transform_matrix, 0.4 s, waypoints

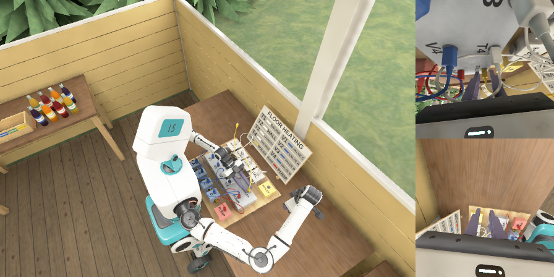R 486 -356 242, 1 25 -97, -100 0 -1, 27. L 417 -126 73, 22 -79 -57, 96 26 0, 30. Base. Camera 28 -599 1383, 22 56 -80, 88 -46 -8
right matrix: 0.005 -1.000 0.007 0.486 -0.969 -0.003 0.246 -0.356 -0.246 -0.008 -0.969 0.242; gripper: 0.027
left matrix: -0.149 0.965 0.217 0.417 0.550 0.263 -0.793 -0.126 -0.822 0.001 -0.569 0.073; gripper: 0.030
base: 0.000 0.000 0.000

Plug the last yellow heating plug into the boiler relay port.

right matrix: 0.005 -1.000 0.007 0.487 -0.969 -0.003 0.246 -0.356 -0.246 -0.008 -0.969 0.242
left matrix: -0.149 0.965 0.216 0.414 0.550 0.262 -0.793 -0.115 -0.822 0.001 -0.570 0.088
